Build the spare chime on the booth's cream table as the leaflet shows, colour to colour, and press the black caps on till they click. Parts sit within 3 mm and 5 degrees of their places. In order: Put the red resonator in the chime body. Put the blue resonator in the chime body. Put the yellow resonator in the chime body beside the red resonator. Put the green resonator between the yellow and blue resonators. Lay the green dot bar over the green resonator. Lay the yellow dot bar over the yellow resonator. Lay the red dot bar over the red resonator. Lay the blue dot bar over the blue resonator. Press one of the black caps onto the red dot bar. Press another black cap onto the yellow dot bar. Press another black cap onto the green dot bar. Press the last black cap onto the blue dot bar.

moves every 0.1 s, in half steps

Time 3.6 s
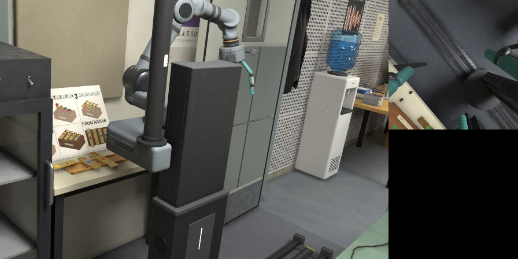C517 R551586666526597503576482438128e485509630

hold
B500499502
B500498508
B500495516
B500493524
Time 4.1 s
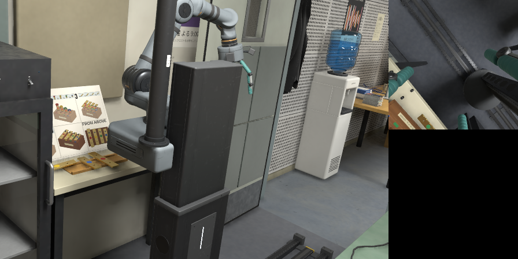C517 R550586668526597504578482440128e484509630

B500490531
B500488539
B499485546
B498483552
B497481557
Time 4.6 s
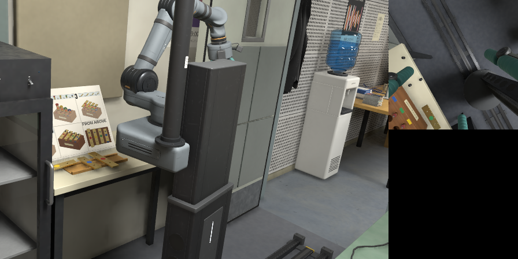C517 R538586682525597508587482455128e480509633

B496479563
B495477568
B494475573
B492473576
B489473578
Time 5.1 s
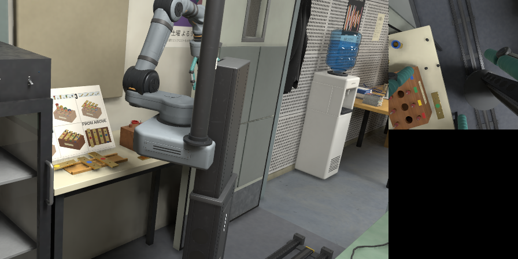C517 R518586698522597515596482480128e475509635

B487473581
B485473583
B483474583
B482475582
B481476581
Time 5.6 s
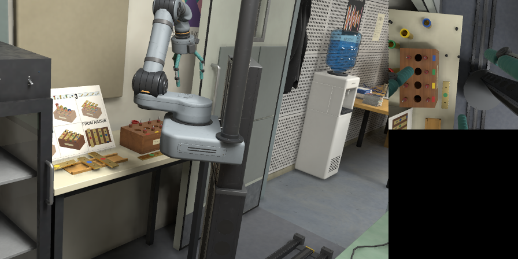C517 R495586707516597521598482511128e474509634

B480478579
B479481576
B480484573
B481485570
B481487566
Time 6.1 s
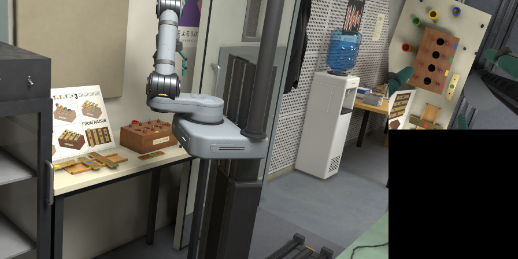C517 R476586706509597524591482538128e476509631

B482490559
B484492554
B486494548
B488495541
B490496533
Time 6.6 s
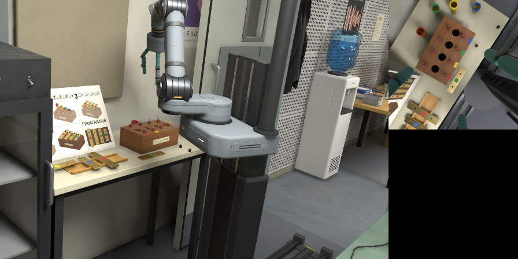C517 R466586701505597526582482554128e480509626

B492497526
B495498519
B497499511
hold
hold
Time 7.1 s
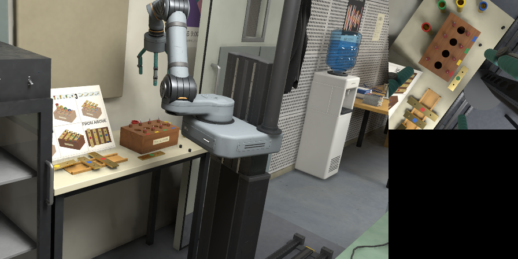C517 R464586699503597526579482558128e482509625

R495512509504490498460
R490526518508480496460
R488536527511472496460
R486540532514466496460
R483540533515466494460
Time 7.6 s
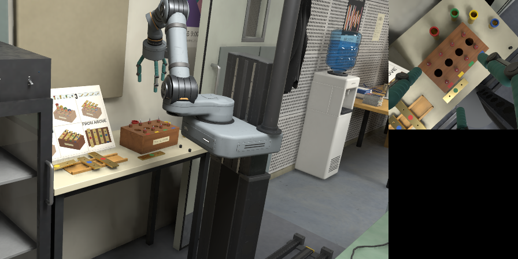C517 R461594705500594535563474573102e481510626

R483540533517466496463
R483542533517464496500
R484542531515464494500
R483542533514464496500
R483542533515466497500
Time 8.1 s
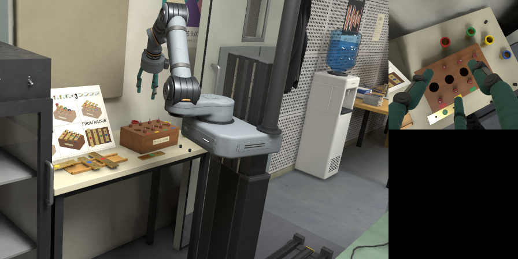C517 R456606714490589545536461585070e481515630

R483542533517466496500
R484542531515464494500
R483542530515464494500
R483542533517464496500
R484540531515466497500
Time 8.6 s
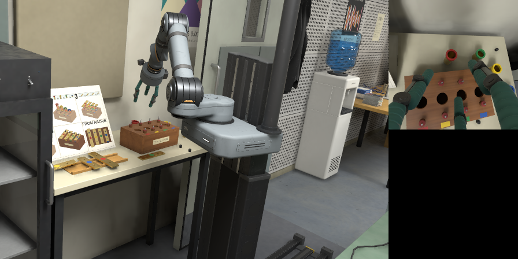C517 R451618723478582552505448585070e482523636

R486540532514466496500
R484542531515464494500
R483544530517464496500
R483542530517464496500e524574518
R483540533517464496500e516566524
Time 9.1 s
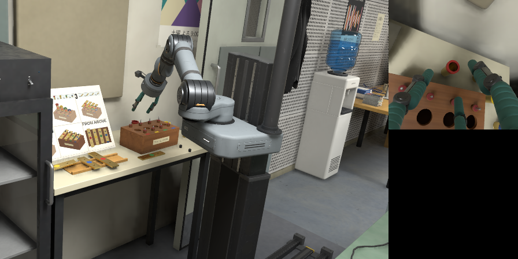C517 R447629731464577553475437574070e488543642

R480542533514466496500e511566527
R480542530514466496500e509568526
R484540528515464497500e510570532
R484538528515466497500e506564531
R487532525513472497500e501550530
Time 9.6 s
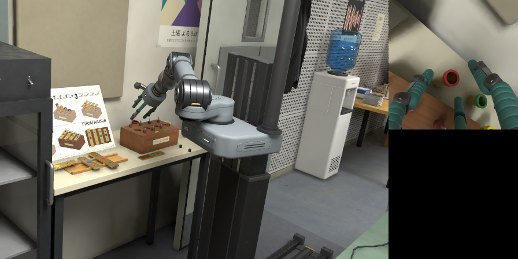C517 R442640739451572549452431553070e490560650

R487524518510480498500
R495512509506490500500
hold
hold
hold
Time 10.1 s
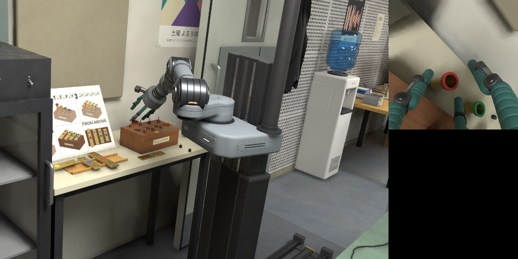C517 R441643741448571548448429548070e490565653

hold
hold
R493512515500498500492
R488524529
R488530529
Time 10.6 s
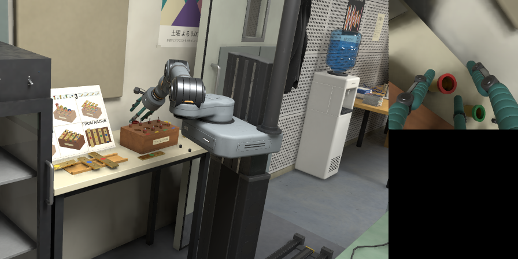C517 R440646745448571547447429548062e488568656

R489526517
R495514506
hold
hold
R500500500500500500481
hold
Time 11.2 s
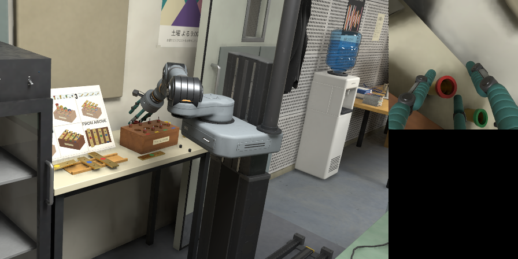C517 R439649746448571548448429547062e486572658

hold
hold
hold
hold
R500496500
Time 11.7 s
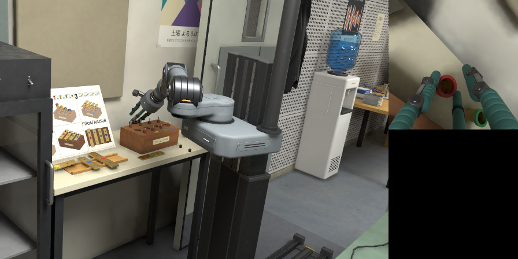C517 R439649746448571548448429547045e486572658

R500478500
R501456498
R501426498
R501404496
R501394483
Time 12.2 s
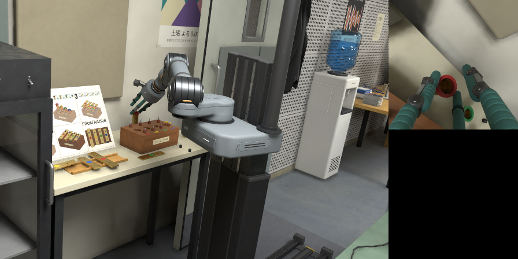C517 R439636746448570548448429547045e487560656

R505400465
R512416442e518412447
R517438418e523406436
R520464402e526412428
R521482395e523418433
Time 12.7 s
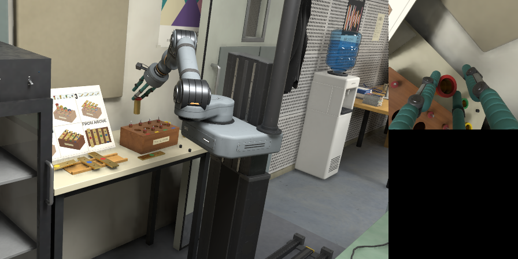C517 R442614728447570548448429547045e493536641

R522496390e515422439
R521506397e510432448
R516520425e503462471
R511530452e499486492
R504524477
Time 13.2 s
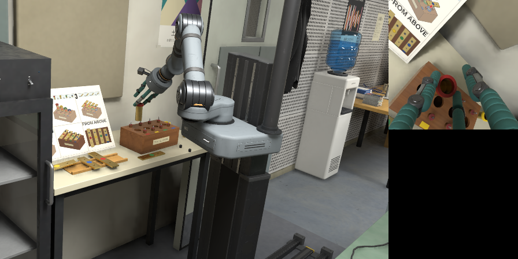C517 R447615707447570549448428547045e496522629

hold
hold
hold
hold
R500520500
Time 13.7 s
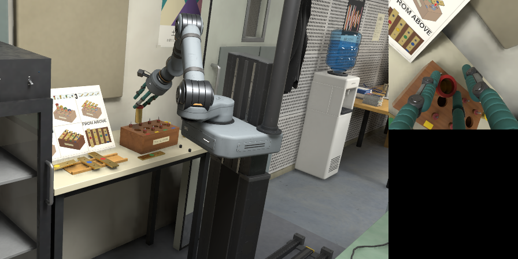C517 R447617705448570548448429547045e495522630

R500540500
R500542500
R498532499
R500524497
R501518498
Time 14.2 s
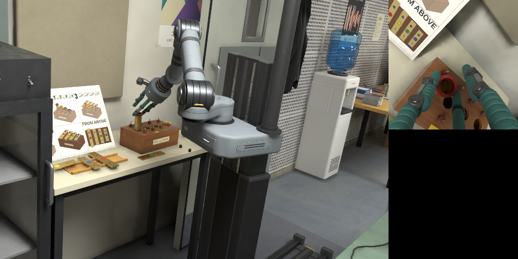C517 R447626705447570548448429547045e495528634

R500512500
hold
hold
hold
hold
R500520500
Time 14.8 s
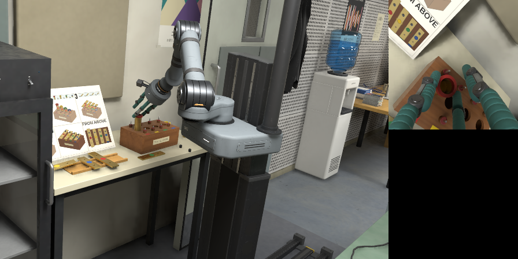C517 R447628705448570548448429547045e494529635

R500540500
R500550500
R500552500e489532532
R501546498e488524529
R498536499497500500513e491522526
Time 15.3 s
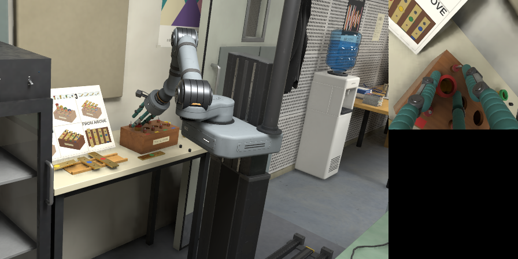C517 R447640705448570548448429547045e492536641

R498520499
R501508498500500500500
hold
R501498498
R505484497
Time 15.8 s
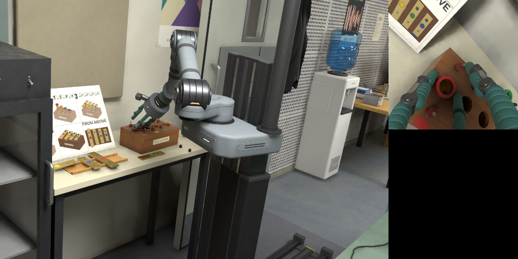C517 R447643705448570548448429548058e492538643

R511464496500500500512e503464497
R532450509502504501500e509450505
R551448530502506501500e518450515
R566468552503508503500e525468539
R576490569503512503500e528492560
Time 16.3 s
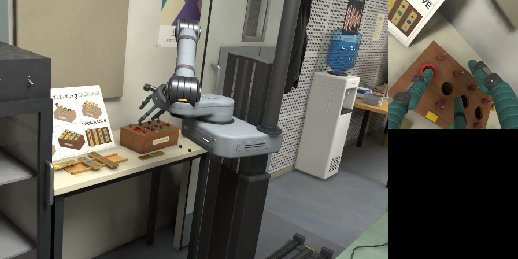C517 R458631710449569551451428549070e495528646

R579500577503514505500e537506565
R578500578503512505500e540512555
R579498577505512504500e540516546
R578498576506514502500
R578500576506514502500
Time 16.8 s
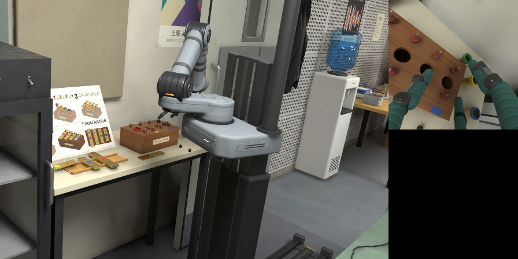C517 R479631731454566560460424552070e505531661

R578500576505514504500
R579502577505514504500
R578508576506514502500
R573526569506514502500
R565544562505512504500
